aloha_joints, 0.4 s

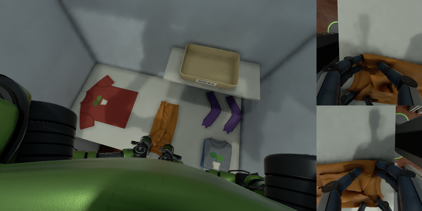R joints -86 -24 99 -44 -79 -75, 175 -19 21, 5 5 -100, -99 13 -4, 32, tips 0 -25 146, 12 24 147, -12 24 147. L joints -73 -36 104 -47 -60 -85, 195 99 21, 4 -6 -100, 100 -1 4, 33, tips 0 26 145, 12 -24 146, -12 -25 146. Torso joints 765. Base. Camera 88 12 967, 39 7 -92, 19 -98 0
[-1.267, -0.628, 1.824, -0.815, -1.048, -1.490, 0.26, 0.000, 0.026, 0.145, 0.012, -0.024, 0.146, -0.012, -0.025, 0.146, -1.503, -0.423, 1.720, -0.762, -1.371, -1.301, 0.26, 0.000, -0.025, 0.146, 0.012, 0.024, 0.147, -0.012, 0.024, 0.147, 0.765, 0.000, 0.000, 0.000]

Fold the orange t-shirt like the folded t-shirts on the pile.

[-1.273, -0.624, 1.809, -0.819, -1.046, -1.476, 0.26, 0.000, 0.026, 0.145, 0.012, -0.024, 0.147, -0.012, -0.025, 0.146, -1.504, -0.421, 1.711, -0.763, -1.366, -1.294, 0.27, 0.000, -0.025, 0.146, 0.012, 0.025, 0.147, -0.012, 0.025, 0.147, 0.765, 0.000, 0.000, 0.000]
